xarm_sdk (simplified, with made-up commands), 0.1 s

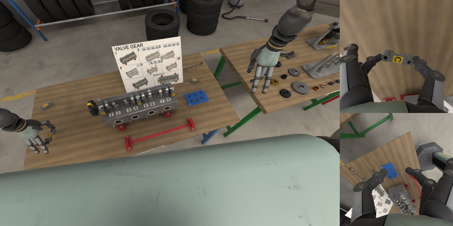R 491 -441 315, -1 0 -100, -99 17 1, 42, tips 0 -31 145, 23 103 129, 0 29 147, -23 102 129. L 404 619 89, 0 0 -100, 99 -13 0, 68, tips 0 47 145, 23 -87 141, 0 -38 146, -23 -87 141. Base. Camera 116 -7 783, 44 -6 -90, -13 -99 0
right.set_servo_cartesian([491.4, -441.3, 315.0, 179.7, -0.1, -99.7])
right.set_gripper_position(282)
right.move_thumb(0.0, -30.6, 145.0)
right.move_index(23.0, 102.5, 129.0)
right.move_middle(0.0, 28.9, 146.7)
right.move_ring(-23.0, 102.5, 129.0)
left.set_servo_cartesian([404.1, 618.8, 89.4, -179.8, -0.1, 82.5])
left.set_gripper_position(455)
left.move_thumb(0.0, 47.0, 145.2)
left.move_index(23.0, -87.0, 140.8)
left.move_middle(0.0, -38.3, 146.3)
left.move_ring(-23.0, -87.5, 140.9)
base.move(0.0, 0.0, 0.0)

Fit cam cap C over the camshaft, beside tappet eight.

right.set_servo_cartesian([491.6, -441.5, 314.8, 179.6, -0.1, -99.7])
right.set_gripper_position(284)
right.move_thumb(0.0, -31.5, 144.9)
right.move_index(23.0, 102.3, 129.0)
right.move_middle(0.0, 29.2, 146.7)
right.move_ring(-23.0, 102.3, 129.0)
left.set_servo_cartesian([414.9, 576.6, 118.7, -179.8, 0.0, 84.1])
left.set_gripper_position(355)
left.move_thumb(0.0, 41.3, 145.2)
left.move_index(23.0, -84.4, 141.6)
left.move_middle(0.0, -29.8, 145.3)
left.move_ring(-23.0, -90.7, 137.9)
base.move(0.0, -0.1, 0.0)
